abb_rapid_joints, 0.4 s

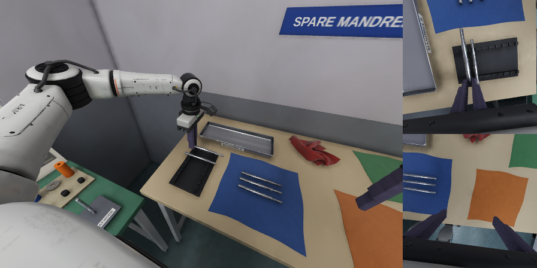R joints 114 62 -98 110 -75 99 -132, 411 -299 1030, 0 0 -100, 0 -100 0, 128. L joints 102 43 -107 89 -81 82 -45, 512 247 920, 0 1 -100, -100 -1 0, 11. Torso joints 352. Base. Head 25 40. Camera 147 36 1330, 69 32 -64, 42 -91 0
T_ROB_R: MoveAbsJ [113.7,62.4,-97.8,110.2,-75.1,98.6,-131.8], vmax, fine, tool0;
T_ROB_R: g_MoveTo 128.0;
T_ROB_L: MoveAbsJ [101.7,42.9,-106.6,89.2,-81.5,82.2,-44.9], vmax, fine, tool0;
T_ROB_L: g_MoveTo 11.0;
Set_torso [351.7];
Set_base [0.0,0.0,0.0];
Set_head [25.0,40.0];

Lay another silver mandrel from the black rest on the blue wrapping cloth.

T_ROB_L: MoveAbsJ [100.7,33.5,-104.3,86.0,-80.4,82.4,-38.0], vmax, fine, tool0;
T_ROB_L: g_MoveTo 0.0;
Set_base [-0.1,0.0,0.0];
